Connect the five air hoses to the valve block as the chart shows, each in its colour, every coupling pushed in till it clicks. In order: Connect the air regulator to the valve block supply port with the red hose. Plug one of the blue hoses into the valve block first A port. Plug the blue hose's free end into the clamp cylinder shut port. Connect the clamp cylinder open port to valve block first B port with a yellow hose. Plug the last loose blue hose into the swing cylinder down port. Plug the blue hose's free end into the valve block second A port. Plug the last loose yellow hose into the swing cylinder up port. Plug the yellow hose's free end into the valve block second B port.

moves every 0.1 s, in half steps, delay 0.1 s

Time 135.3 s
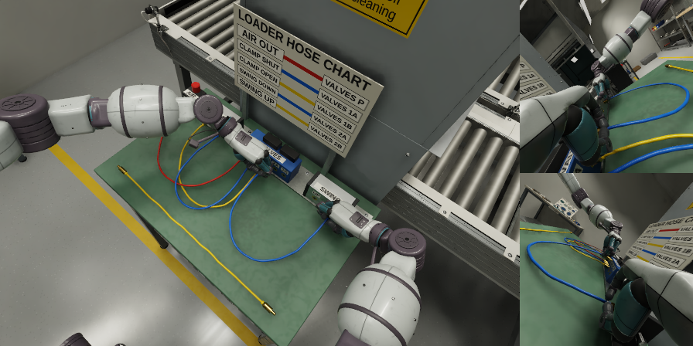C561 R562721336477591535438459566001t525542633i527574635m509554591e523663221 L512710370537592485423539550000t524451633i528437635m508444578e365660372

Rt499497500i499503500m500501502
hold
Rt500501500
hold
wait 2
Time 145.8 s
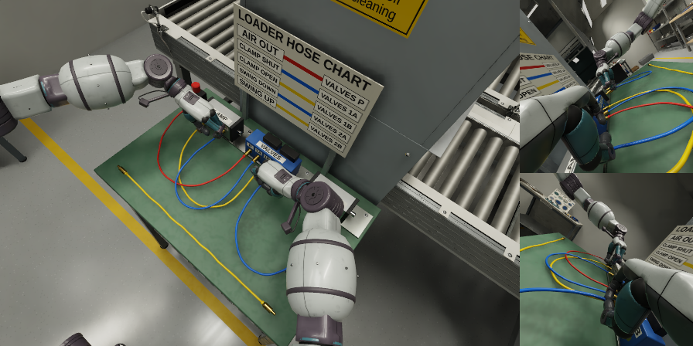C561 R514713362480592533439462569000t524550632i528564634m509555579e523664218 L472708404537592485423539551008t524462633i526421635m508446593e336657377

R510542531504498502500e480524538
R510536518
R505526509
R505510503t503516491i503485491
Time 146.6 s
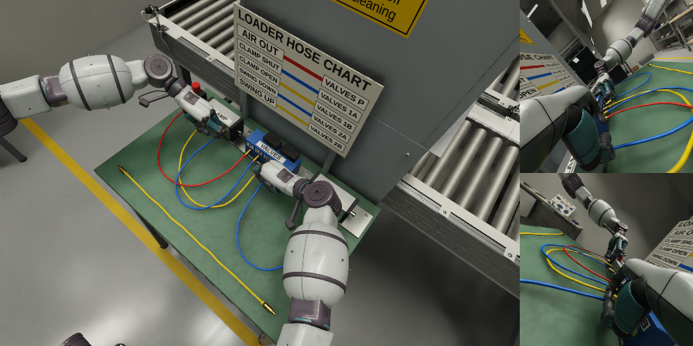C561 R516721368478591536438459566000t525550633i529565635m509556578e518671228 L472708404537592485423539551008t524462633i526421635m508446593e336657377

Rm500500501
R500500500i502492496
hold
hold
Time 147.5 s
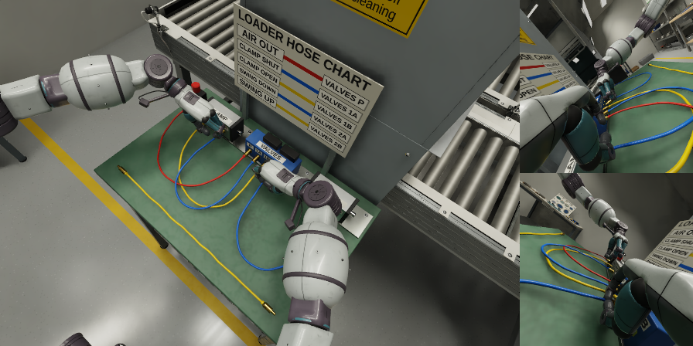C561 R516721368478591536438459567000t525549633i529565635m509556578e518671228 L472708404537592485423539551008t524462633i526421635m508446593e336657377

hold
hold
hold
hold
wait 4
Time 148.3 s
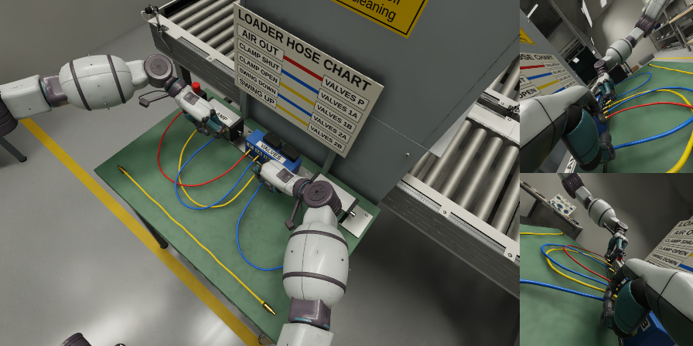C561 R516721368478591536438459567000t525549633i529565635m509556578e518671228 L472708404537592485423539551008t524462633i526421635m508446593e336657377

hold
hold
hold
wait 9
R503502500497508503500
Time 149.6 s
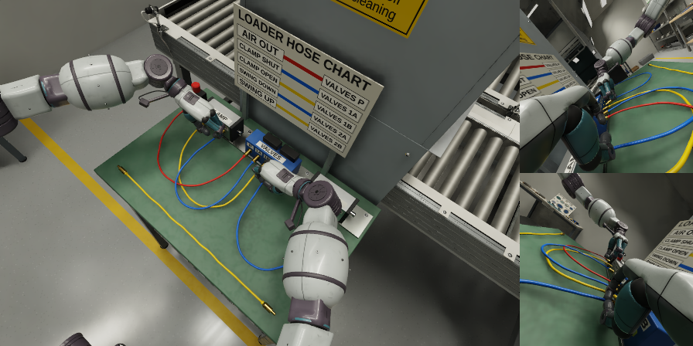C561 R516721368478591536438459567000t525550633i529565635m509556578e518671228 L472708404537592485423539551008t524462633i526421635m508446593e336657377

R507504502495516504500
R507502502495516504500 L500500500
R507500502497510503500
R504500502
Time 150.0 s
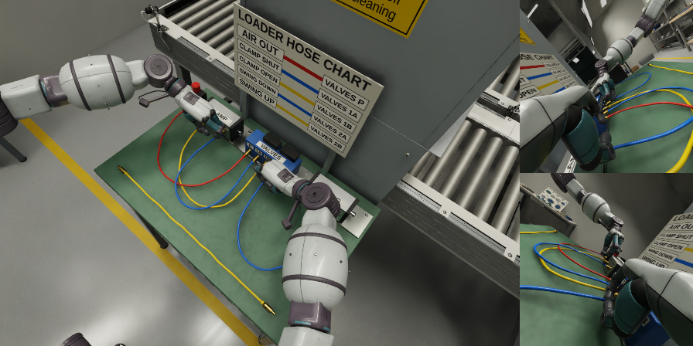C561 R517722368479591535445459573000t525550633i529565635m509556578e519671226 L472708404537592485423539551008t524462633i526421635m508446593e336657377

R501502502500502500500
hold
hold
hold
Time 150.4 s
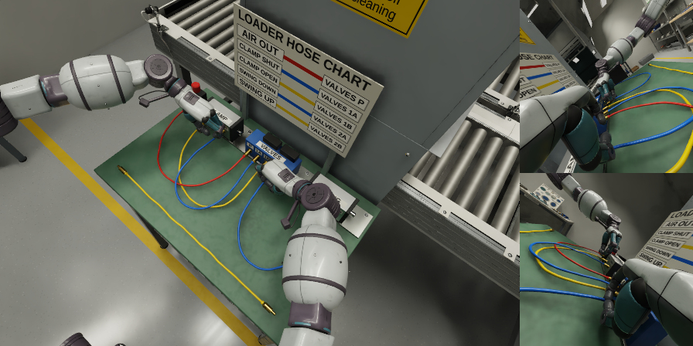C561 R518722368479591535447459574000t525549633i529565635m509556578e519671225 L472708404537592485423539551008t524462633i526421635m508446593e336658377

R501498502
R502498506
R504500507
R505500506
R507500505
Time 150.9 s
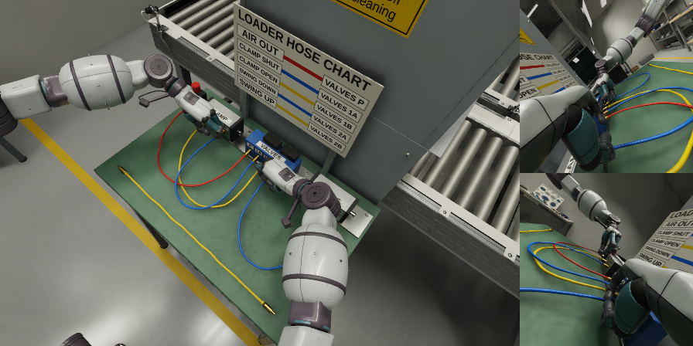C561 R518722369479591535446459574000t525550633i529565635m509556578e518671227 L472708404537592485423539551008t524462633i526421635m508446593e336657377

R504498505
R504500505
R505500506t501510495i500491495
Rt502512494i501489494
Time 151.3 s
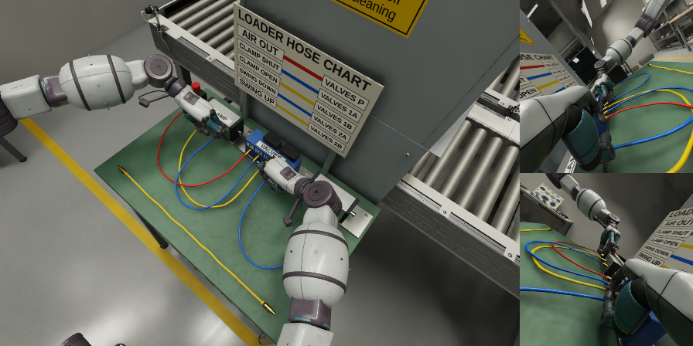C561 R519722370479591535446459574000t525549633i529565635m509556578e518670228 L472708404537592485423539551008t524462633i526421635m508446593e336657377

Rt502514493i502488493
Rt503516491i503486491
Rt503518490i503485490
Rt503520488i504483488
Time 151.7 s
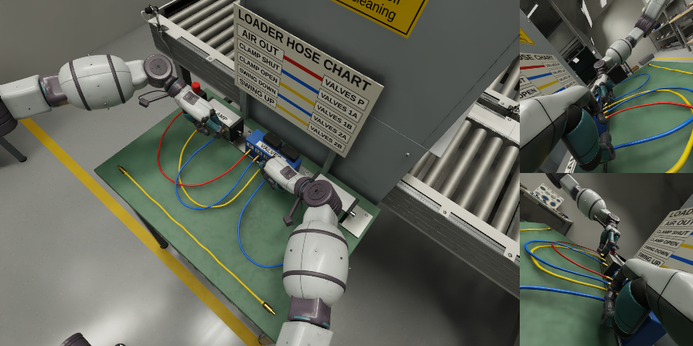C561 R519722371479591535446459574000t524550633i528564635m509556578e518671228 L472708404537592485423539551008t524462633i526421635m508446593e336657377

R503500503
R504498507i503483489
R506498513
R511500517
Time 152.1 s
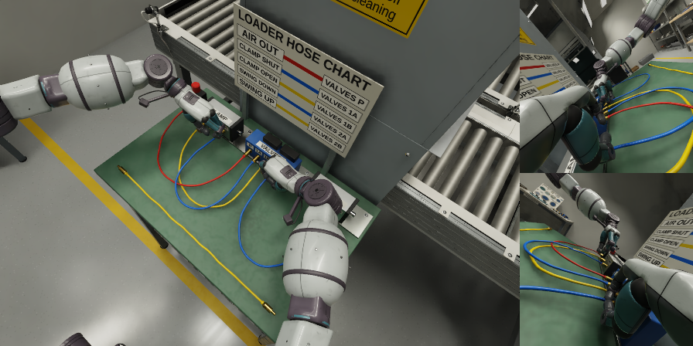C561 R519722371479591535446459574000t524550633i528564635m509556578e518670229 L472708404537592485423539551008t524462633i526421635m508446593e336657377

R515500518
R518500519e497488521
R514500517
hold
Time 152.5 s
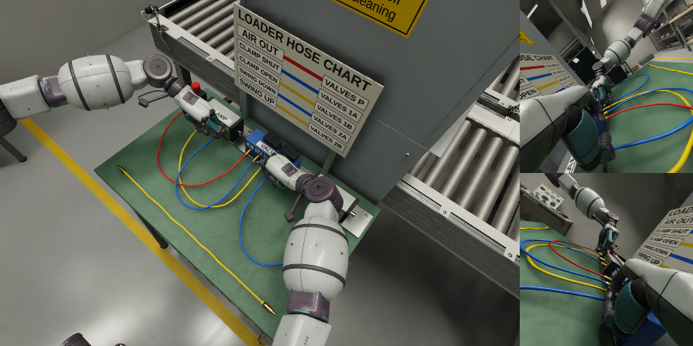C561 R520722373479591535446459574000t525549633i529564635m509556578e517670232 L471708404537592485424539551008t524462633i526421635m508446593e336658377

R516500516500502500500
hold
hold
R511500509
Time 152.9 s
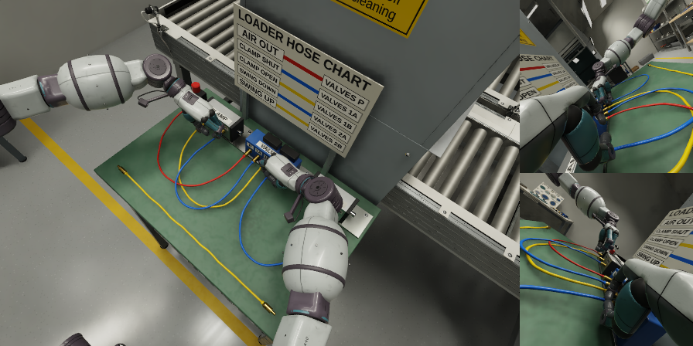C561 R520722373480591535446459574000t525549633i529563635m509556578e517670232 L471708404537592485424539551008t524462633i526421635m508446593e336657377

R505500503
R503500500
R502500499
R502500499
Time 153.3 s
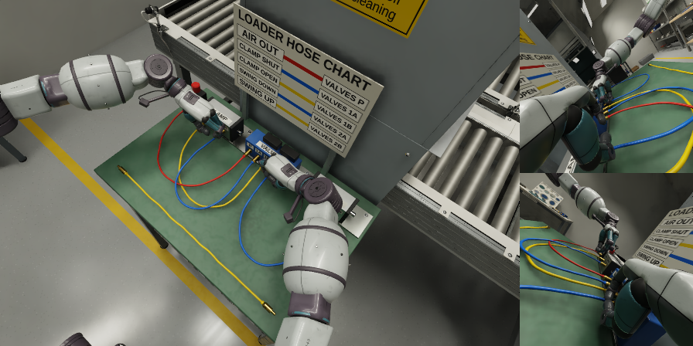C561 R520722373480591536446459574000t524550633i529564635m509556578e518670230 L472708404537592485423539551008t524462633i526421635m508446593e336657377

R502500499
hold
Rt503518490i503485490
Rt502514492i502488493m500500499
Rt501511494i501491495
Rt502511494
Rt501506496i501496497m500499503
Rt500496498i499507499m500497509
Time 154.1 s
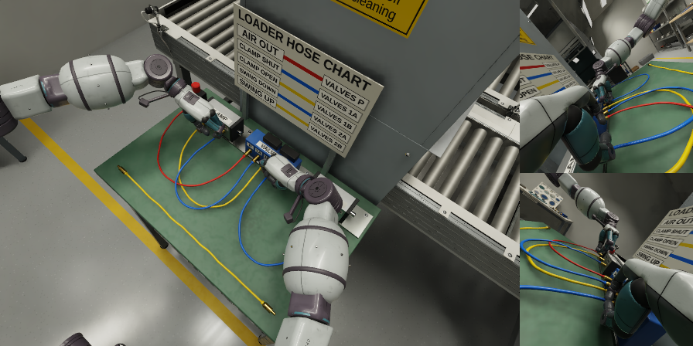C561 R520722372479591535447459574000t524549634i528564635m509556577e518670230 L472708404537592485423539551008t524462633i526421635m508446593e336658377

Rt500489500i498514500m500499509
Rt501489500i498513501m500498510
Ri499510501m500501508
Rt500497500i499503500m500500503
